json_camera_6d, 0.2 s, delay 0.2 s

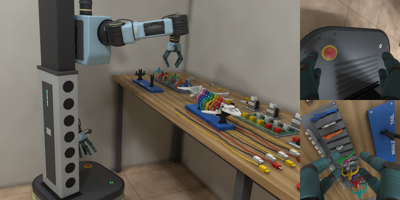R 130 -209 1719, -6 91 40, -100 -3 -8, 34, tips 18 -25 131, 19 25 131, -19 25 131, -19 -25 131. L -382 325 1802, 44 90 3, 59 -26 -76, 112, tips 19 66 131, 19 -66 131, -19 -66 131, -19 66 131. Base. Camera 1173, 5 -96 -27
{"right": {"position": [0.130, -0.209, 1.719], "rotation": [0.063, 0.407, -0.911, -0.996, -0.034, -0.083], "gripper": 0.034, "thumb": [0.018, -0.025, 0.131], "index": [0.019, 0.025, 0.131], "middle": [-0.019, 0.025, 0.131], "ring": [-0.019, -0.025, 0.131]}, "left": {"position": [-0.382, 0.325, 1.802], "rotation": [0.680, -0.349, 0.645, 0.589, -0.265, -0.764], "gripper": 0.112, "thumb": [0.019, 0.066, 0.131], "index": [0.019, -0.066, 0.131], "middle": [-0.019, -0.066, 0.131], "ring": [-0.019, 0.066, 0.131]}, "base": [0.000, 0.000, 0.000]}

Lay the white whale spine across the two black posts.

{"right": {"position": [0.129, -0.209, 1.720], "rotation": [0.063, 0.406, -0.912, -0.996, -0.032, -0.083], "gripper": 0.034, "thumb": [0.018, -0.025, 0.131], "index": [0.019, 0.026, 0.131], "middle": [-0.019, 0.024, 0.131], "ring": [-0.019, -0.025, 0.131]}, "left": {"position": [-0.382, 0.326, 1.803], "rotation": [0.679, -0.348, 0.646, 0.588, -0.267, -0.763], "gripper": 0.112, "thumb": [0.019, 0.066, 0.131], "index": [0.019, -0.066, 0.131], "middle": [-0.019, -0.066, 0.131], "ring": [-0.019, 0.066, 0.131]}, "base": [-0.006, -0.047, 0.112]}
